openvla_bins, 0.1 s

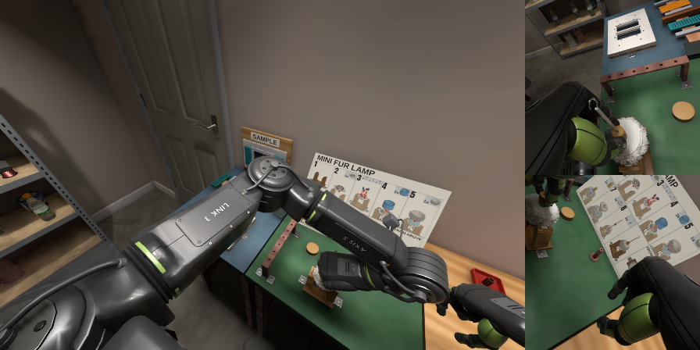R 378 296 368, 0 80 60, -8 -60 80, 15, tips 15 26 124, 15 68 125, 7 44 74, -10 40 66, -22 39 59. L 177 252 488, 8 61 79, 96 16 -22, 5, tips 16 -32 124, 17 -60 125, 7 -45 63, -10 -43 56, -22 -41 51. Base. Camera 634, 0 -80 -61

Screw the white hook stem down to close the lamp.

128 128 128 128 128 128 38 128 128 128 128 128 128 128 128 128 128 128 128 128 128 128 128 128 128 128 152 147 0 128 128 128 128 128 128 128 128 128 128 128 128 128 128 128 128 128 128
